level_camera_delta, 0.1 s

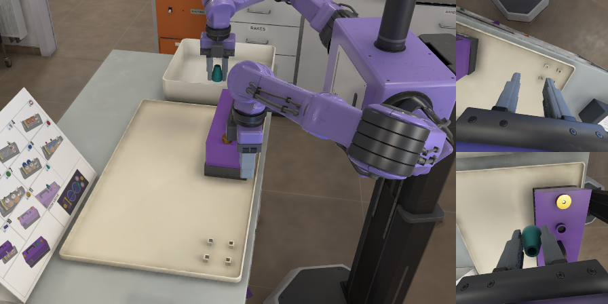R -16 683 1232, -1 100 0, 100 1 -3, 31. L 56 675 814, 0 100 0, 3 0 -100, 39. Base. Camera 1742, 1 62 79, 100 -2 0

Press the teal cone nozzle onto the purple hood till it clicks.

R547501475500496499490 L500500500500500500500 B500500500
